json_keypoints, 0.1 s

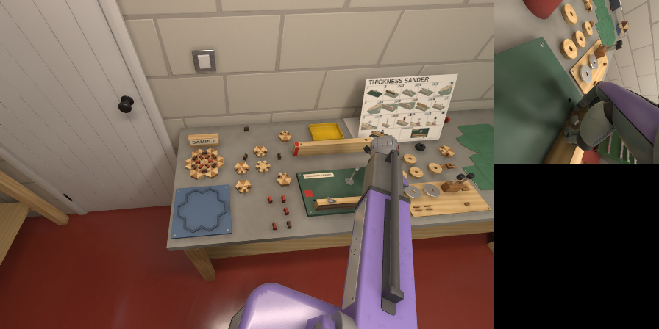R 627 -160 48, -44 1 -90, 36 -91 -19, 19, tips 15 21 122, 15 74 123, 6 37 87, -8 31 79, -18 32 70. Base. Camera 27 195 828, 57 20 -80, 33 -94 0
{"arm": {"points": [679.8, -161.3, 155.5, 620.3, -142.0, 51.3, 634.3, -177.3, 43.9], "thumb": [14.6, 21.5, 121.8], "index": [15.3, 73.8, 123.3], "middle": [6.5, 36.5, 86.7], "ring": [-8.5, 31.2, 78.7], "little": [-18.2, 32.4, 70.4]}, "base": [0.0, 0.0, 0.000]}

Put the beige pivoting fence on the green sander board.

{"arm": {"points": [681.3, -160.3, 161.8, 622.0, -141.3, 57.4, 636.0, -176.7, 50.2], "thumb": [14.7, 21.6, 121.3], "index": [15.3, 73.7, 123.3], "middle": [6.4, 36.6, 86.9], "ring": [-8.8, 31.1, 77.7], "little": [-17.7, 32.9, 70.5]}, "base": [0.0, 0.1, 0.000]}
